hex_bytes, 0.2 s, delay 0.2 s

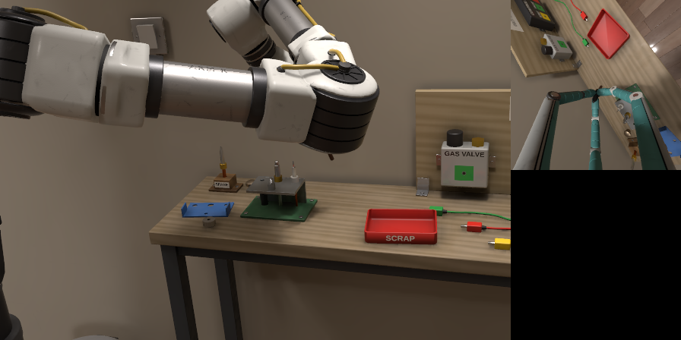R 86 413 1205, 48 84 27, -88 48 6, 5, tips 0 -7 199, 8 4 199, -10 5 199. Base. Camera 597, -4 37 93, 100 10 0

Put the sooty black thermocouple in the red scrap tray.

8EE69C95E88B8B7958FFF800800800800800800800800800800800800
